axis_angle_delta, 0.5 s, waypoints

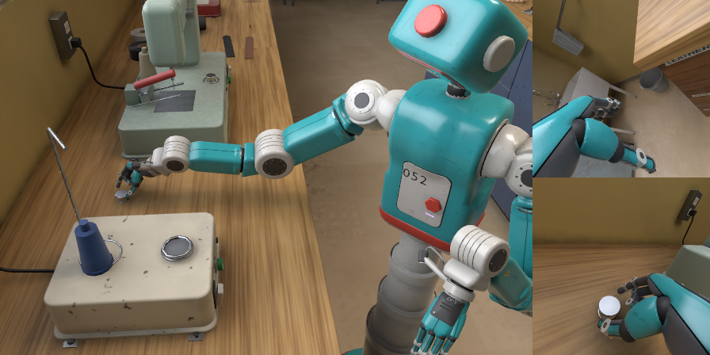R 375 -548 23, 63 -15 -76, -15 -99 7, 23, tips 10 9 82, 10 54 83, 4 29 49, -7 26 44, -14 26 40. L 283 128 31, 0 0 -100, -100 0 0, 63, tips 10 8 81, 14 -69 82, 3 -70 83, -8 -70 80, -19 -69 68. Camera 740 209 650, -59 -53 -61, -67 75 -1

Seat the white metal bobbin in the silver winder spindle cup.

right position: 0.5 -0.2 -1.2; rotation: -1.00 -0.09 0.04 0.1; gripper: 1.1; thumb: 0.0 0.7 0.0; index: 0.0 -0.9 0.0; middle: 0.0 0.0 0.0; ring: 0.0 0.0 0.0; little: 0.0 0.0 -0.1
left position: 0.0 0.0 0.0
